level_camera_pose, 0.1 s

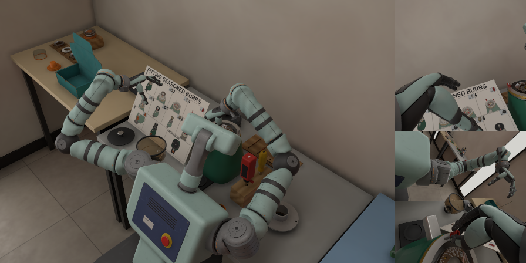R 66 943 1095, 0 100 0, -96 0 27, 6, tips 12 29 104, 20 46 105, 6 48 106. L -170 862 1225, 62 78 -3, -51 37 -78, 81, tips 13 10 103, 18 -89 104, 3 -89 105. Base. Camera 1193, 1 66 76, 100 -1 0
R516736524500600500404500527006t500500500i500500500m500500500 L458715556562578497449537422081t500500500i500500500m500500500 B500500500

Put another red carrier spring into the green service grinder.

R517737524500600500404500528000t500505498i499499499m500497499
